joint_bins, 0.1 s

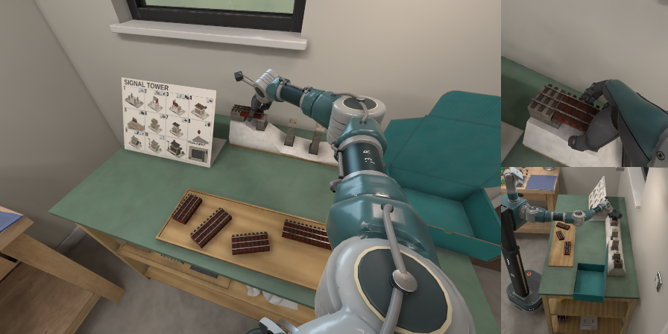R joints 83 63 -90 55 65 -47 68, 671 -577 147, 29 15 -94, 52 -85 3, 70, tips 15 4 125, 24 89 125, 7 89 125, -10 40 70, -21 40 59. Torso joints 723. Base. Head -42 46. Camera 113 -60 606, 52 -46 -72, -67 -74 0

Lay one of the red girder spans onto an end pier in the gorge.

129 128 128 128 128 127 128 195 127 126 128 128 130 128 128 130 128 129 129 127 128 128 128 128 128 128 128 128 128
